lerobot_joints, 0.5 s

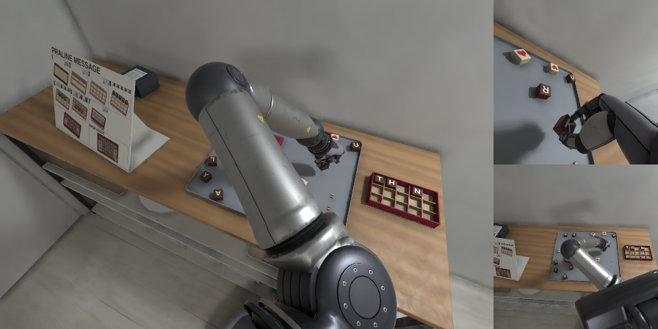R joints 114 9 -57 112 54 -11 28, 244 -547 869, -2 -3 -100, -44 -90 4, 14, tips 13 20 104, 12 57 105, 6 37 57, -8 35 51. Torso joints 760. Base. Head -46 52. Camera 103 -56 1426, 43 -45 -78, -72 -70 0
{"j1.pos": 114.0, "j2.pos": 9.0, "j3.pos": -57.4, "j4.pos": 112.1, "j5.pos": 54.1, "j6.pos": -10.8, "j7.pos": 28.0, "grip.pos": 17, "thumb_x.pos": 12.8, "thumb_y.pos": 20.1, "thumb_z.pos": 104.1, "index_x.pos": 12.4, "index_y.pos": 56.9, "index_z.pos": 105.0, "middle_x.pos": 5.8, "middle_y.pos": 36.6, "middle_z.pos": 57.3, "ring_x.pos": -8.2, "ring_y.pos": 34.8, "ring_z.pos": 50.8, "t1.pos": 759.6, "forward.pos": 0.0, "left.pos": 0.0, "turn_left.pos": 0.0, "pan.pos": -45.9, "tilt.pos": 51.6}

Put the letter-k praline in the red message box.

{"j1.pos": 121.5, "j2.pos": 14.2, "j3.pos": -57.3, "j4.pos": 114.7, "j5.pos": 51.1, "j6.pos": -3.3, "j7.pos": 21.2, "grip.pos": 0, "thumb_x.pos": 13.3, "thumb_y.pos": 25.3, "thumb_z.pos": 103.2, "index_x.pos": 13.0, "index_y.pos": 52.1, "index_z.pos": 103.9, "middle_x.pos": 5.8, "middle_y.pos": 36.6, "middle_z.pos": 57.2, "ring_x.pos": -8.1, "ring_y.pos": 35.0, "ring_z.pos": 50.5, "t1.pos": 759.7, "forward.pos": 0.0, "left.pos": 0.0, "turn_left.pos": 0.0, "pan.pos": -45.8, "tilt.pos": 51.6}
